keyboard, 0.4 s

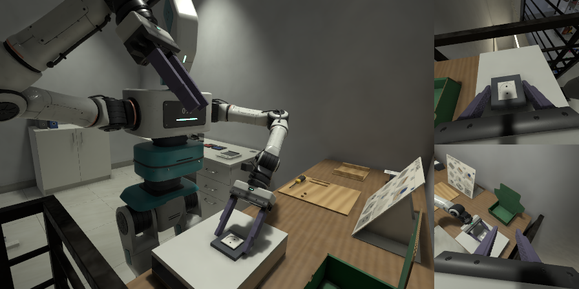R -39 19 418, 62 77 -15, -22 0 -97, 50. L 60 402 538, -43 76 -49, -75 0 66, 88. Base. Camera 1296, 1 23 97, 100 -4 0

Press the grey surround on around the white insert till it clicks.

L> r1 x10
